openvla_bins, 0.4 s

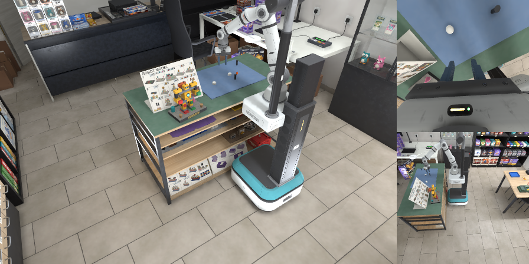R 181 -519 1964, 4 76 65, 100 -8 4, 40. Base. Camera 1120, -4 -76 -65

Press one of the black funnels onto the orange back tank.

182 114 191 126 96 101 93 128 128 128
